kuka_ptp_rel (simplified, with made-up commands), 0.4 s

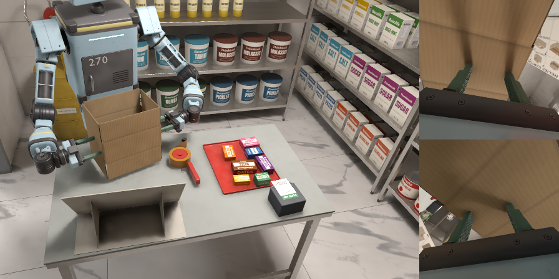R joints 40 20 1 57 -73 104 -63, 486 -229 184, -3 100 0, -88 -3 46, 65. L joints 44 32 -49 76 141 -58 81, 476 71 179, 4 -100 -1, 100 4 0, 64. Torso joints 510. Base. Camera 1659 -487 1124, -63 47 -61, 55 83 6

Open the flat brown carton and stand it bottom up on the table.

R: PTP_REL {A1 0.56, A2 -0.57, A3 -0.96, A4 -4.90, A5 -0.65, A6 -0.05, A7 -4.27}
L: PTP_REL {A1 -0.90, A2 -2.13, A3 0.29, A4 -4.17, A5 -0.27, A6 -1.89, A7 -2.95}
SET_base({forward 0.2, left 0.1, turn_left -0.04})
